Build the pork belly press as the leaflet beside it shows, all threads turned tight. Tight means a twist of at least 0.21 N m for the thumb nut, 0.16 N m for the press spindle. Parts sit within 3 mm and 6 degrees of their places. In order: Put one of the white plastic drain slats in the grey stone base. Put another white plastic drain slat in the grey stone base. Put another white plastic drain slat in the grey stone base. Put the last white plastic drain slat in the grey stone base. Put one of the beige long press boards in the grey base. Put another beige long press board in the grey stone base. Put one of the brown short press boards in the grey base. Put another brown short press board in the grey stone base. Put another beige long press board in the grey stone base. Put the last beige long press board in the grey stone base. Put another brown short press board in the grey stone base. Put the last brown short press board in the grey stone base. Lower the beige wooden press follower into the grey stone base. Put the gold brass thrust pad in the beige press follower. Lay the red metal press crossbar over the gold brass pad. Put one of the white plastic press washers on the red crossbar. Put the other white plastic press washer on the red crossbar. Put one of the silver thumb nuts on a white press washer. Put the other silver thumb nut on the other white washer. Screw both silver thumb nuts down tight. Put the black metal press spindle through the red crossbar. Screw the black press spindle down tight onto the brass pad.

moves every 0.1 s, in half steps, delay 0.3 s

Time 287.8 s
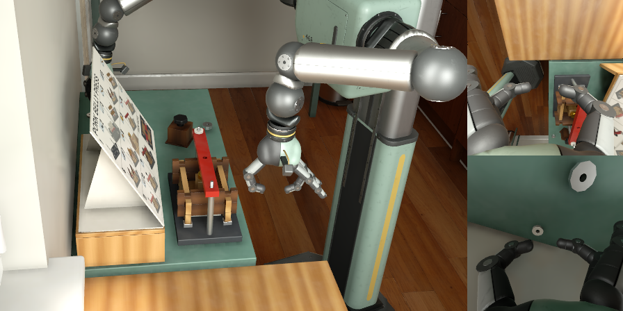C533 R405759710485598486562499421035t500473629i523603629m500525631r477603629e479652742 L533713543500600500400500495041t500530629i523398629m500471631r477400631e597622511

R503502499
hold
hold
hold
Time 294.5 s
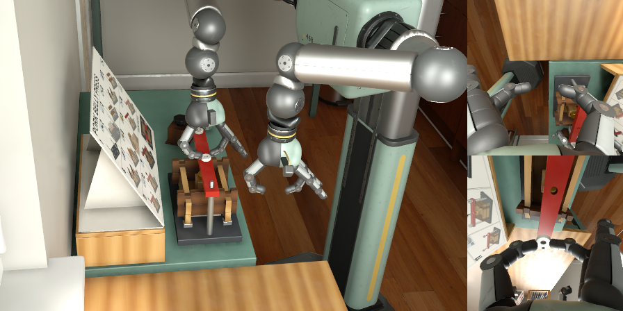C533 R497718575510598483591498541017t500479629i523587641m500514631r477587641e484626658 L533713543500600500400500495041t500530629i523398629m500471631r477400631e597621511

R503522495
R499514502497500501500
R501504503
hold
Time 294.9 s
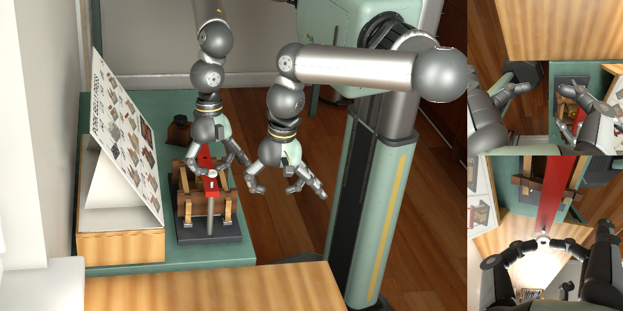C533 R500720566510598483590499545017t500479629i523587641m500514631r477587641e488629651 L533713543500600500400500495041t500530629i523398629m500471631r477400631e596621511

hold
hold
hold
hold
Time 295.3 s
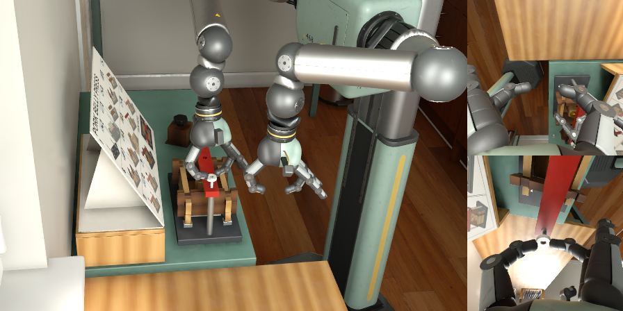C533 R500722566510598482589499545017t500479629i523587641m500514631r477587641e487629651 L533713543500600500400500495041t500530629i523398629m500471631r477400631e596621511

hold
R502498505
R501498507
hold
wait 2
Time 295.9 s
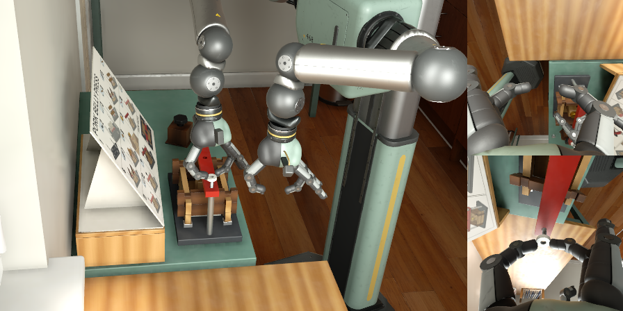C533 R500722566510598482589499545017t500479629i523587641m500514631r477587641e487629652 L533713543500600500400500495041t500530629i523398629m500471631r477400631e596621511

R502500505
R502504505
R502506508502500501500
hold
R503502504
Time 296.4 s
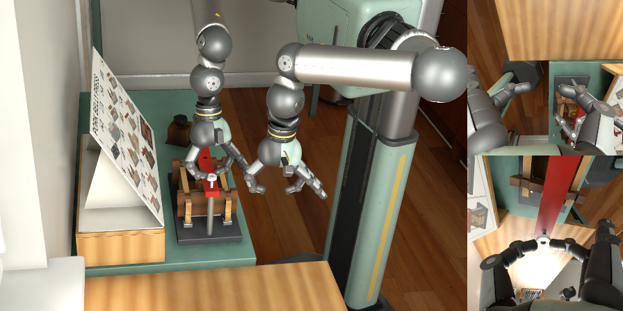C533 R500722567510598482589499545017t500479629i523587641m500514631r477587641e487629652 L533713543500600500400500495041t500530629i523398629m500471631r477400631e596621511

R503506504
R503508504
R501508503t500506497
R501508503
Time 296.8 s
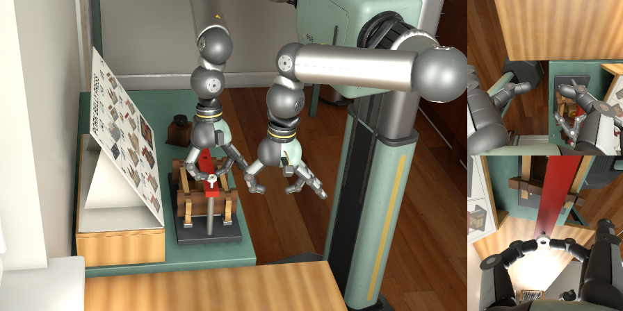C533 R500724567509598483589499545016t500480629i523587641m500513630r477587641e487630651 L533713543500600500400500495041t500530629i523398629m500471631r477400631e596621511

R501498503m500491496
hold
hold
hold
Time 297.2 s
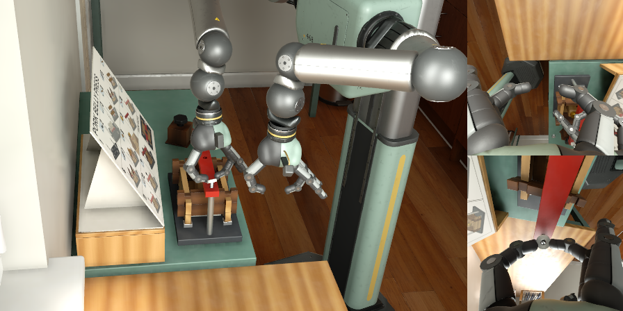C533 R500725567510598483589499545016t500480629i523587641m500513630r477587641e487631651 L533713543500600500400500495041t500530629i523398629m500471631r477400631e596621511

hold
hold
R503492499521504507500
R505488498538510514500
R509490496528508511500
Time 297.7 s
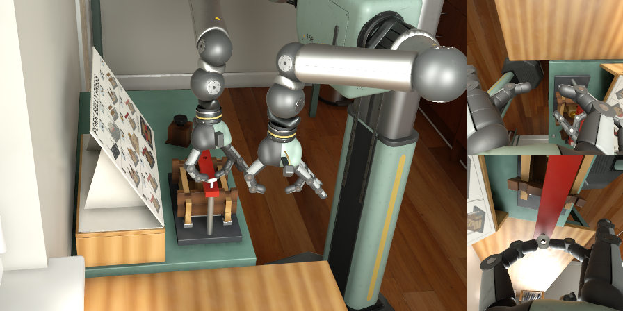C533 R500724567510598483589499545016t500480629i523587641m500513631r477587641e487630651 L533713543500600500400500495041t500530629i523398629m500471631r477400631e596621511

R507494499
hold
hold
hold
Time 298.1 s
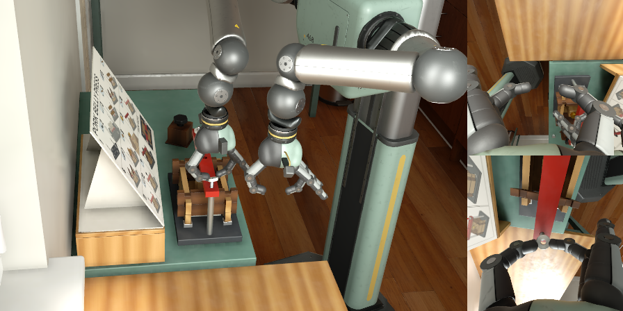C533 R501723566503600501592497540016t500480629i523587641m500513631r477587641e499628638 L534713542500600501400500495041t500530629i523398629m500471631r477400631e597621511

hold
hold
hold
R501498503499502502500
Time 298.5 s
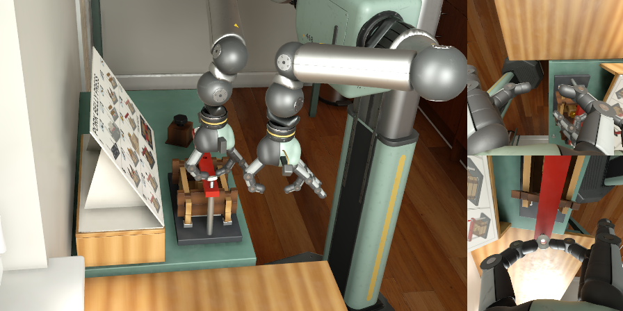C533 R500723567503600501592497540016t500480629i523587641m500513631r477587641e499628638 L533713543500600500400500495041t500530629i523398629m500471631r477400631e596621511

R500498504500506504500
R499498506498510508500
R502502505499508506500
R503508504
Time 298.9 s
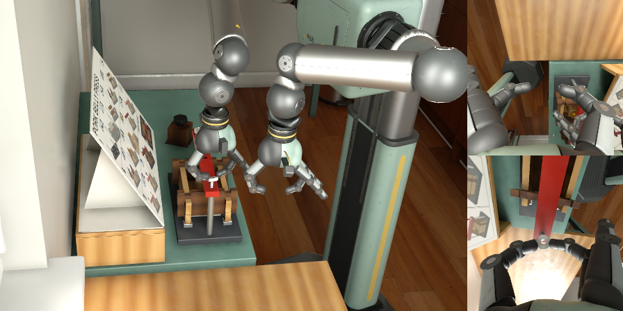C533 R500723567501600501592499538016t500480629i523587641m500513631r477587641e499628638 L533713543500600500400500495041t500530629i523398629m500471631r477400631e596621511

R501510503
R501510503
R503510504
R502510505
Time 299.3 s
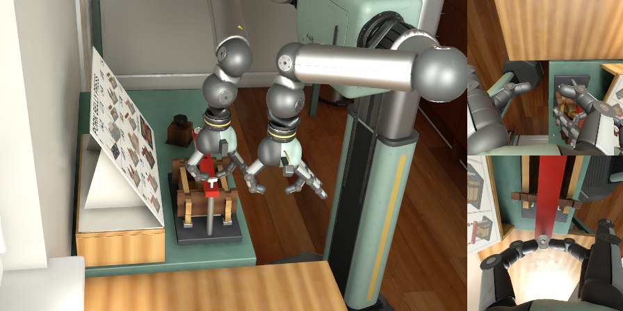C533 R500724567499600500594501535016t500480629i523587641m500513631r477587641e499629638 L533713543500600500400500495041t500530629i523398629m500471631r477400631e596621511

R502496505
hold
hold
hold
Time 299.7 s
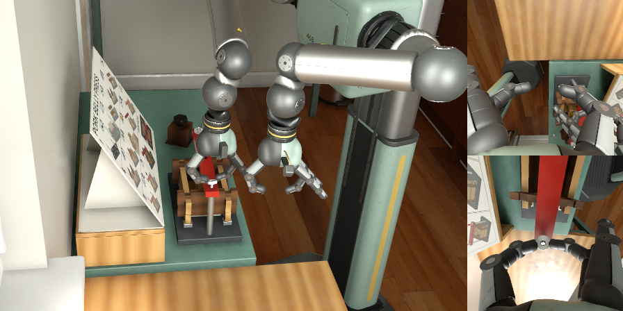C533 R500725567498600500594501535016t500479629i523587641m500513630r477587641e499629638 L533713543500600500400500495041t500530629i523398629m500471631r477400631e596621511

R501498503
hold
R503500504
R503504504
R503506504
R503508504
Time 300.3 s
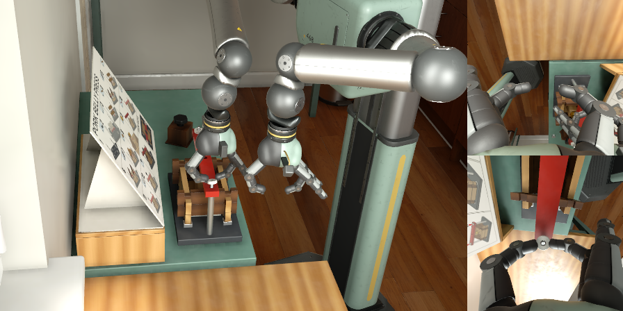C533 R500725567499600500594501535016t500480629i523587641m500513631r477587641e499629638 L533713543500600500400500495041t500530629i523398629m500471631r477400631e596621511

R503510504
R502510505
R501506503
hold
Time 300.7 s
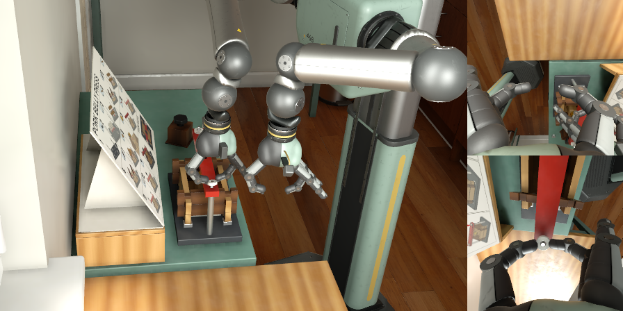C533 R500727567499600500594501535016t500479629i523587641m500513630r477587641e499630638 L533713543500600500400500495041t500530629i523398629m500471631r477400631e596621511

hold
hold
Rt500505498m500493496
Rt500502499m500498499
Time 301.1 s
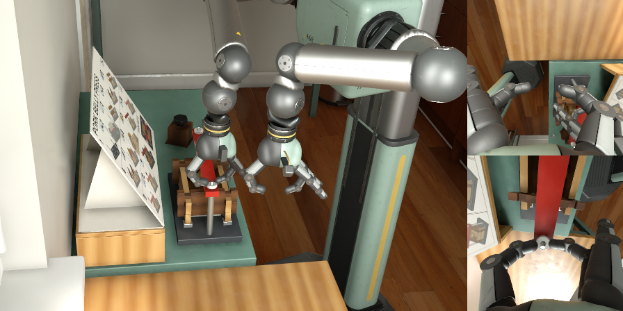C533 R500728567499600500594501535016t500480629i523587641m500513631r477587641e499631638 L533713543500600500400500495041t500530629i523398629m500471631r477400631e596621511

Rt500499500m500501500
hold
Rt500498500m500501500
Rt500497500i500505497m500505500r500505497
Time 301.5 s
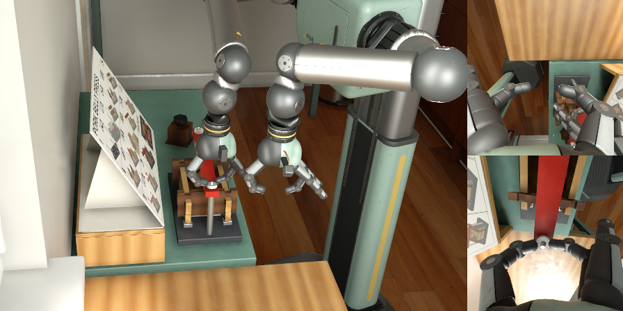C533 R500728567499600500594501535016t500480629i523587641m500513631r477587641e499631638 L533713543500600500400500495041t500530629i523398629m500471631r477400631e596621511

Rt500494500i500508494m500508500r500508494
R502498505t500492501i500511492m500511500r500511492
Rt500495500i500510492r500511492
Rt500498500i500508493r500508493
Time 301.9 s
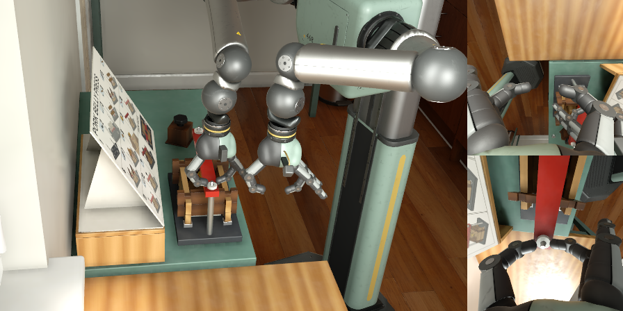C533 R500728567499600500594501535023t500477629i523591639m500517631r477591639e499631638 L533713543500600500400500495041t500530629i523398629m500471631r477400631e596621511

hold
Ri500504496r500504496
Ri500502498r500502498
hold
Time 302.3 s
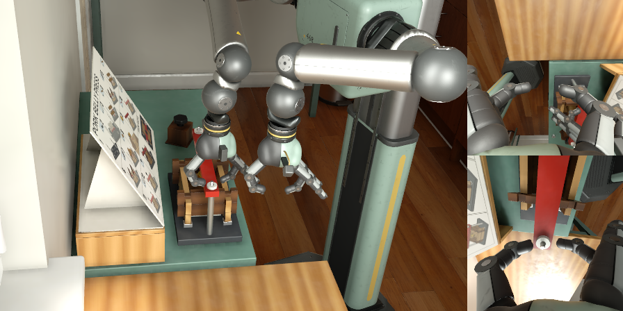C533 R500728567499600500594501535035t500472629i523598633m500525631r477598633e499631638 L533713543500600500400500495041t500530629i523398629m500471631r477400631e596621511

hold
Ri500502498r500502498
hold
R501496503
R501484503
R502472505i500505496
R499474511
R495482518i500504497
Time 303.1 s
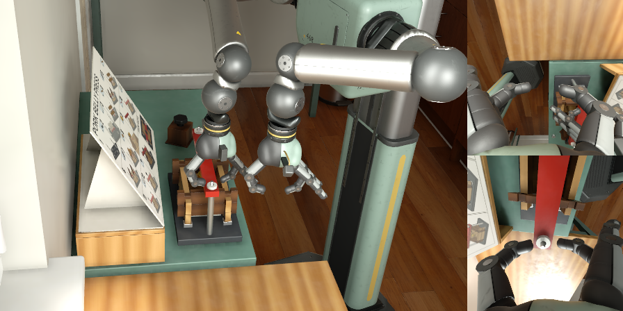C533 R500726567499600500594501535035t500472629i523595636m500526631r477596635e499630638 L533713543500600500400500495041t500530629i523398629m500471631r477400631e596621511

R486490534498502499500i500504496
R478492549i500504497
R476490557500500500500
R478488558
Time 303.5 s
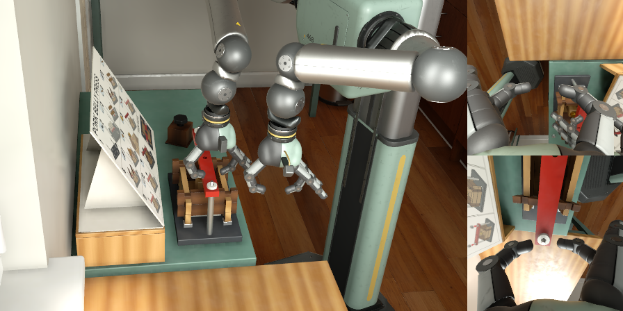C533 R499722571499600500594501535035t500472629i523599632m500526631r477596635e495627642 L534713543500600500400500495041t500530629i523398629m500471631r477400631e596621511

R485490544
R490492527
R495494513
hold
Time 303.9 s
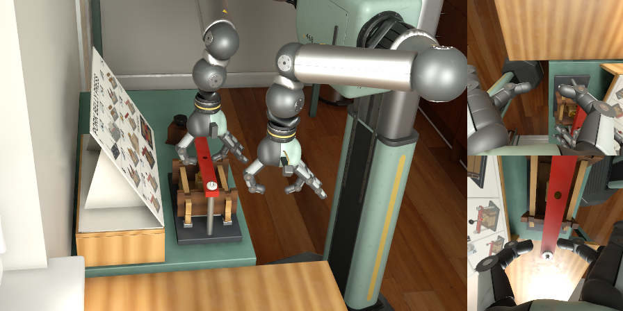C533 R494721582499600500594501535035t500472629i523602629m500526631r477596635e488625652 L533713543500600500400500495041t500530629i523398629m500471631r477400631e596621511

hold
R503500504
Rr500505496
Rt500495506m500506506
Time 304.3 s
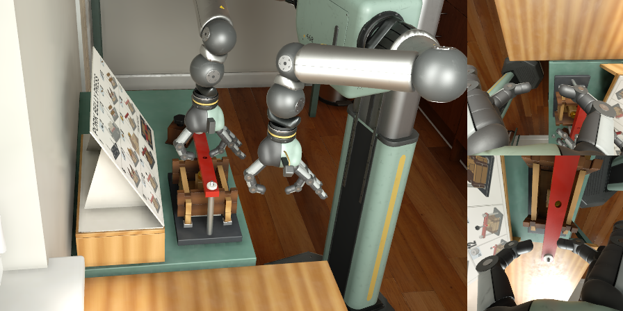C533 R493720583499600500594501535035t500472629i523602629m500526631r477596635e487624654 L533713543500600500400500495041t500530629i523398629m500471631r477400631e597621511

Rt500482514m500520514
Rt500466517m500537516r500504496
Rt500459511m500540510r500503497
R501498503t500471504m500528502
Rt500481498m500514499
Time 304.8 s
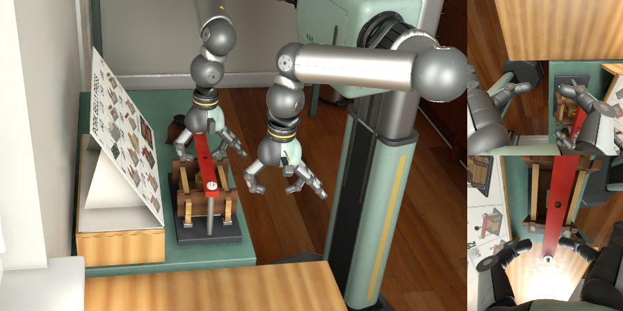C533 R493720583499600500594501535057t500463638i523602629m500538641r477600632e487624654 L533713543500600500400500495041t500530629i523398629m500471631r477400631e596621511

hold
hold
R501484503e510478498
R502470505e512464502
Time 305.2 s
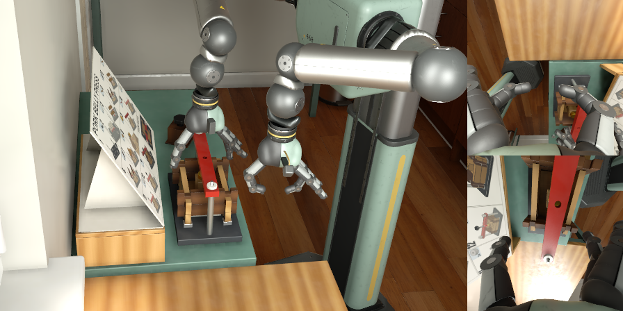C533 R493720583499600500594501535126t500427646i523602629m500574647r477599632e487624654 L533713543500600500400500495041t500530629i523398629m500471631r477400631e596621511

R501476519500502500500e502472513
R499492536500506500500t500502500m500498500
R497506557501516498500t500506500m500494500
R496514575502528496500t500509500m500491500
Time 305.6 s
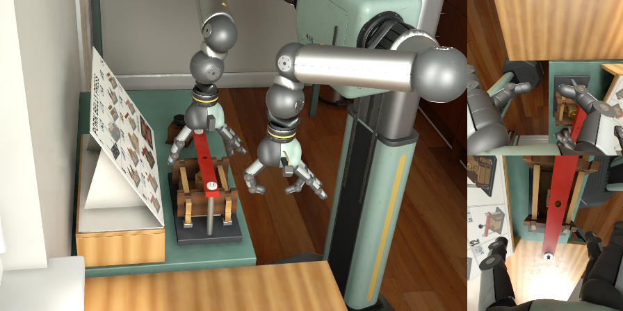C533 R493717584499600500594501535126t500425645i523602629m500575647r477599632e488619655 L533713543500600500400500495041t500530629i523398629m500471631r477400631e596621511

R495520590503538495500t500511500m500490500
R496524600503542495500t500510500m500490500
R501526605505544496500t500509500m500490500e465520579
R501524605507546495500t500507500m500490500e473516576
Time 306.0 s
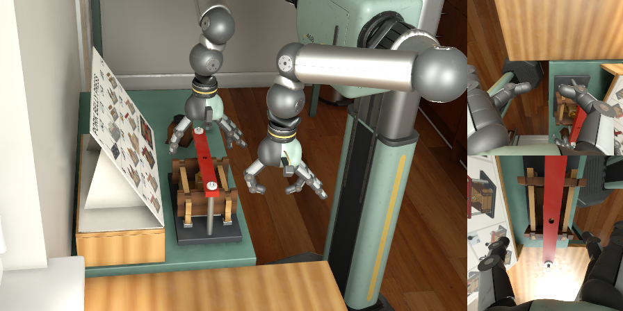C533 R492719597500600501598500519117t500432645i523602629m500567647r477599632e481621668 L533713543500600500400500495041t500530629i523398629m500471631r477400631e596621511

R499524604507546495500t500506500m500490500e483500575
R499526604506546497500t500506500m500490500e487496579
R501526603506546497500t500507499m500490499e487508584
R503526604506546497500t500507499m500489499
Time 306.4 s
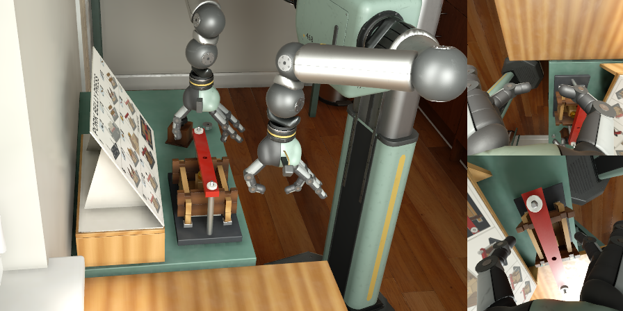C533 R492724619505600504599496485095t500442645i523602629m500554647r477599632e474623686 L533713543500600500400500495041t500530629i523398629m500471631r477400631e597622511

R503526604508544498500t500508500m500489500
R503528604509544496500t500508500m500489500
R506528603509544496500t500509500m500489500
R508528604510544498500t500509500m500495500e509522584
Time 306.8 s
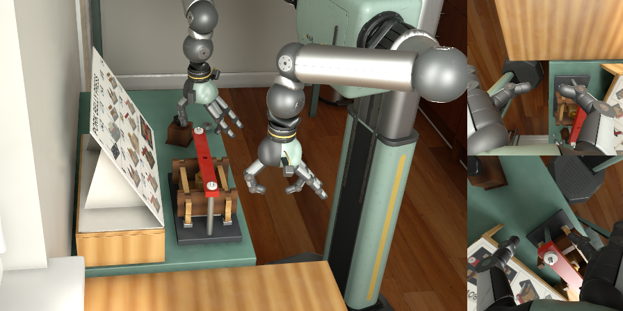C533 R492730642508599506587496451076t500449645i523602629m500542646r477599632e472627705 L533713543500600500400500495041t500530629i523398629m500471631r477400631e597622511

R509526602507534499500t500509500m500495500e517518582
R509528602504524500500t500509500m500496500
R510528600503512499500t500510500
R511530601503504499500t500502500m500497500
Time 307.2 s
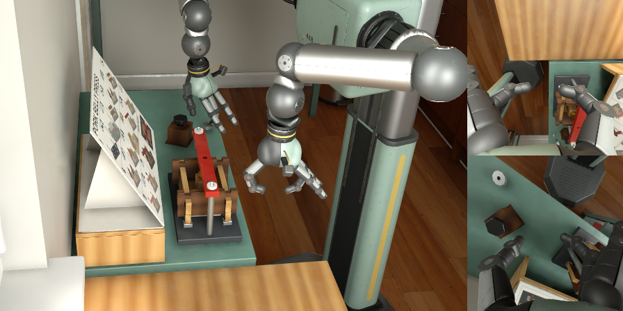C533 R493737664513599509567498426057t500458645i523602629m500532647r477599632e474632725 L533713543500600500400500495041t500530629i523398629m500471631r477400631e597622511

R510532596502500501500t500505499i500497503m500491498r500501499
R510538587t500502500i500501500m500499500r500503497
R507548563t500501500
R505556537t500504500i500500499m500498500r500503497
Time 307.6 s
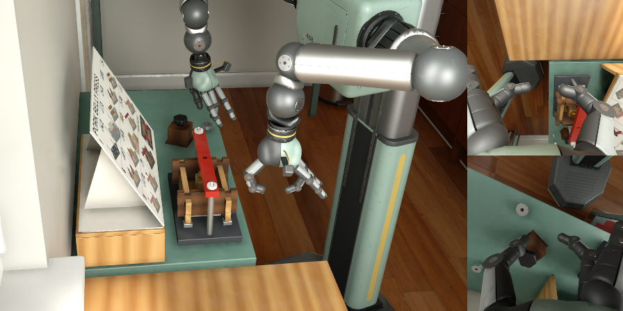C533 R495743686514598510560499420045t500465645i523602629m500528647r477600632e482639746 L533713543500600500400500495041t500530629i523398629m500471631r477400631e597622511

R501548514t500503500i500501499m500503500r500504496e499530502
R501532503i500502498m500502500
R503516499r500504496
hold
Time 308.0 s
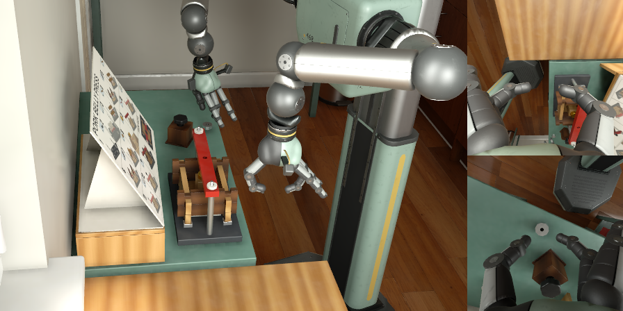C533 R497754698514598510561499420040t500468645i523601631m500525646r477598633e487646753 L533712543500600500400500495041t500530629i523398629m500471631r477400631e596622511

R502498501
hold
Rr500504496
hold
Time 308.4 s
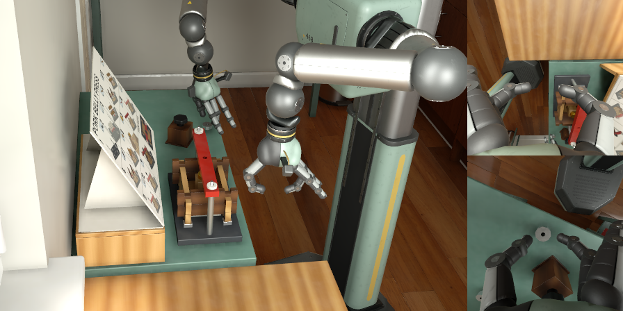C533 R497757698514598510561500420040t500469645i523601631m500528646r477598633e486647753 L533713543500600500400500495041t500530629i523398629m500471631r477400631e597622511

hold
hold
R503498499r500504496
R504498497
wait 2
Rr500504496
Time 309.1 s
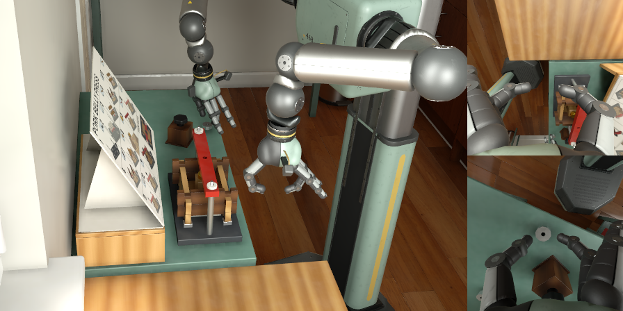C533 R497757698514599510561500420040t500469645i523601631m500528646r477598633e486647753 L533713543500600500400500495041t500530629i523398629m500471631r477400631e597622511

R502500501
R499508502
R497524505e500522500 Le498500499
R499532506t500504500i500502498m500497500r500505495e501530498
R501530503t500507500m500496500e497520494
